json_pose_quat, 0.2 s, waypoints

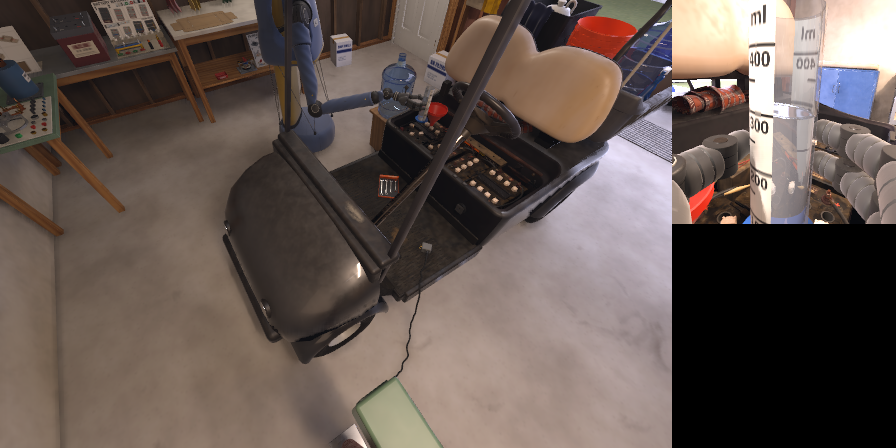R 979 -515 771, 95 -30 -1, -30 -95 1, 50, tips 0 -38 176, 15 34 178, -15 35 178. Base. Camera 686 -2346 1822, -10 58 -81, 99 17 0
{"arm": {"position": [0.979, -0.515, 0.771], "rotation": [0.109, 0.701, -0.105, 0.697], "gripper": 0.050, "thumb": [0.000, -0.038, 0.176], "index": [0.015, 0.034, 0.178], "middle": [-0.015, 0.035, 0.178]}, "base": [0.000, 0.000, 0.000]}

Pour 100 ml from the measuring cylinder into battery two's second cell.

{"arm": {"position": [0.998, -0.493, 0.762], "rotation": [0.137, 0.717, -0.068, 0.680], "gripper": 0.036, "thumb": [0.000, -0.012, 0.168], "index": [0.015, 0.012, 0.172], "middle": [-0.015, 0.010, 0.171]}, "base": [0.000, 0.000, 0.001]}
